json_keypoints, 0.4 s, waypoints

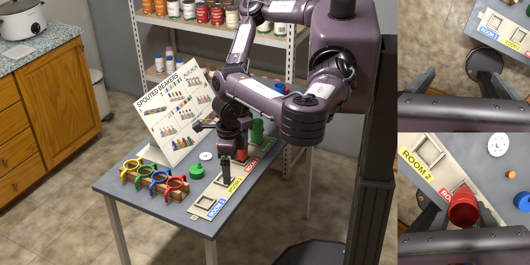R 375 -73 112, 1 0 -100, 58 -81 1, 51. L 342 312 299, 0 0 -100, 0 -100 0, 110. Base. Camera 128 1355 1183, 23 -78 -58, -97 -22 -8
{"right": {"points": [374.0, -72.0, 232.1, 354.2, -43.5, 111.8, 395.6, -101.6, 112.4]}, "left": {"points": [341.8, 312.2, 418.5, 341.6, 247.0, 298.6, 341.6, 377.0, 298.4]}, "base": [0.0, 0.0, 0.000]}

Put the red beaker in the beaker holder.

{"right": {"points": [376.0, -72.5, 215.1, 356.7, -45.1, 95.2, 394.8, -99.5, 95.0]}, "left": {"points": [341.9, 312.5, 418.3, 341.8, 247.5, 298.3, 341.7, 377.5, 298.3]}, "base": [0.0, 0.1, 0.000]}
